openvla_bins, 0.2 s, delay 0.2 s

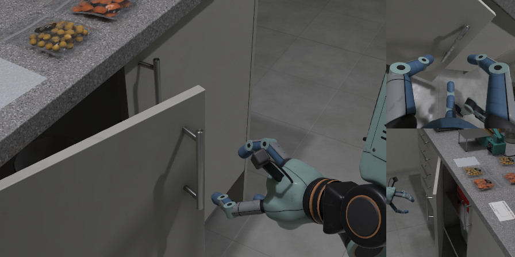R 74 83 921, -58 -6 81, 76 -41 51, 75, tips 0 -46 147, 39 23 147, -39 23 147. Camera 1424, -1 -78 -63

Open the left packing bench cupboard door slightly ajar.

130 129 125 128 128 128 135 128 128 128 128 128 128 128 128 128
